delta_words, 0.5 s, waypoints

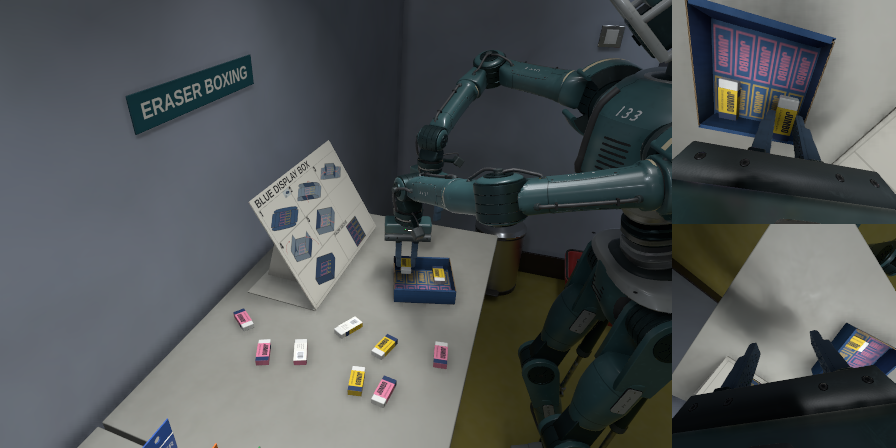R 233 617 1134, 0 100 0, 54 0 -84, 71. L 158 677 977, 0 100 0, -100 0 10, 25. Base. Camera 728, -1 50 87, 100 3 0

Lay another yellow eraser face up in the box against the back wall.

R right 0 L right 1 down 27 away 2 tipaway 0 open 15 B500500500
